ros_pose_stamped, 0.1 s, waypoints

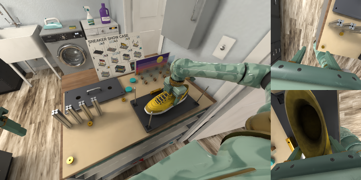R 374 -376 945, 0 0 -100, -100 0 0, 81. L 381 260 1100, 0 -1 -100, 0 -100 1, 66. Base. Head -26 47. Camera 124 -35 1414, 61 -30 -73, -43 -90 0
right_pose: {position: {x: 0.3741, y: -0.3758, z: 0.9452}, orientation: {x: 0.708, y: -0.706, z: 0.002, w: 0.001}}
right_gripper: {position: 0.0810}
left_pose: {position: {x: 0.3809, y: 0.2604, z: 1.0996}, orientation: {x: 1.000, y: 0.001, z: 0.000, w: 0.004}}
left_gripper: {position: 0.0656}
base: {forward: 0.0000, left: 0.0000, turn_left: 0.000}
head: {pan: -0.449, tilt: 0.822}

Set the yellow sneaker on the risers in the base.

right_pose: {position: {x: 0.3741, y: -0.3758, z: 0.9452}, orientation: {x: 0.708, y: -0.706, z: -0.004, w: -0.003}}
right_gripper: {position: 0.1020}
left_pose: {position: {x: 0.3812, y: 0.2613, z: 1.0998}, orientation: {x: 1.000, y: 0.000, z: 0.000, w: 0.000}}
base: {forward: -0.0001, left: -0.0002, turn_left: 0.000}
head: {pan: -0.435, tilt: 0.823}
